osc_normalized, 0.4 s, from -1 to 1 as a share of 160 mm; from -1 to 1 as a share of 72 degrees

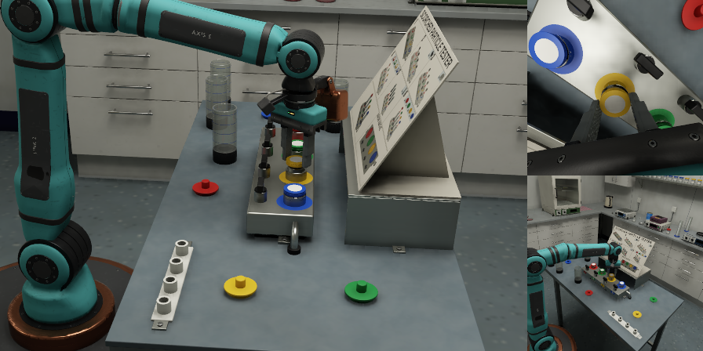R 583 239 107, 0 1 -100, -99 10 0, 43. Base. Camera 1331 -956 753, -51 74 -44, 81 58 2

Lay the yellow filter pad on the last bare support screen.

[0.001, -0.003, -0.053, 0.000, 0.000, 0.000, 0.40, 0.000, 0.000, 0.000]
